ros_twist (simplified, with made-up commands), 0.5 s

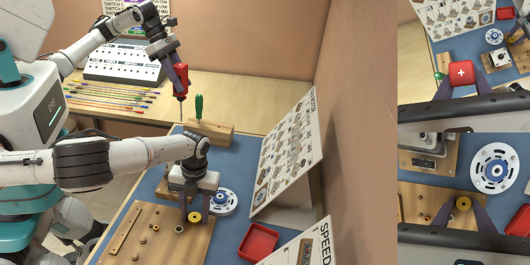R 517 -150 23, 0 0 -100, 94 -34 0, 51. L 508 198 276, 43 -25 -87, -50 -87 0, 42. Camera 482 -753 716, 7 83 -55, 100 -8 0

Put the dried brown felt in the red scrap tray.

right_twist: {linear: {x: -0.001, y: 0.001, z: 0.031}, angular: {x: 0.00, y: 0.00, z: 0.00}}
right_gripper: {position: 0.042}
left_twist: {linear: {x: 0.000, y: 0.000, z: 0.000}, angular: {x: 0.00, y: 0.00, z: 0.00}}
left_gripper: {position: 0.032}
